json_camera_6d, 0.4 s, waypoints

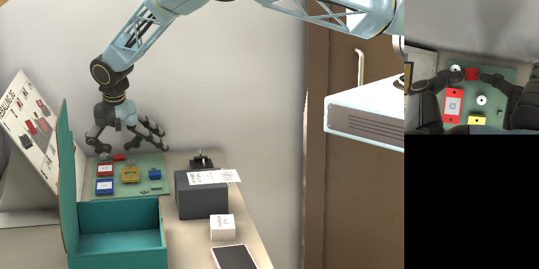R -230 41 1843, -3 75 66, 98 -12 18, 31, tips 0 -28 158, 30 125 157, 0 26 160, -30 125 157. Camera 642, -3 -95 -31
{"arm": {"position": [-0.230, 0.041, 1.843], "rotation": [-0.218, -0.647, 0.731, 0.976, -0.122, 0.182], "gripper": 0.031, "thumb": [0.000, -0.028, 0.158], "index": [0.030, 0.125, 0.157], "middle": [0.000, 0.026, 0.160], "ring": [-0.030, 0.125, 0.157]}}

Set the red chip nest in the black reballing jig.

{"arm": {"position": [-0.226, 0.049, 1.844], "rotation": [-0.217, -0.648, 0.730, 0.976, -0.121, 0.183], "gripper": 0.031, "thumb": [0.000, -0.028, 0.158], "index": [0.030, 0.125, 0.156], "middle": [0.000, 0.026, 0.161], "ring": [-0.030, 0.125, 0.157]}}
